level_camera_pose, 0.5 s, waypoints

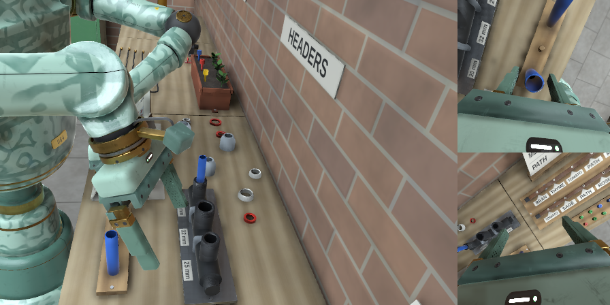R -41 367 371, 42 90 -9, -20 -1 -98, 110. L -188 585 679, 11 93 -34, -94 -1 -33, 59. Base. Camera 672, 7 54 84, 99 -12 0
R490592343542590491480499402110 L453646420511593466406499467059 B500500500

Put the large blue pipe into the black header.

L453648420511593466406499467021
